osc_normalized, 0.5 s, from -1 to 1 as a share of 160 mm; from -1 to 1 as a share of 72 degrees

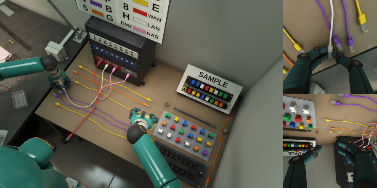R 507 -267 196, 62 15 -77, -23 97 0, 42, tips 0 -30 145, 12 29 147, -12 29 147. L 504 231 16, -1 2 -100, -85 52 2, 7, tips 0 12 145, 12 -13 146, -12 -11 146. Base. Camera 158 -394 1171, 40 17 -90, 46 -89 3

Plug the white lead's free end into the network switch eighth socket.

[-0.016, 0.248, -0.046, -0.052, -0.120, 0.155, 0.33, 0.000, 0.000, 0.000, 0.000, 0.000, 0.000, 0.000, 0.000, 0.000, -0.001, -0.070, 0.326, -0.001, 0.001, -0.022, 1.00, 0.000, 0.000, 0.000, 0.000, 0.000, 0.000, 0.000, 0.000, 0.000, 0.000, 0.000, 0.000]
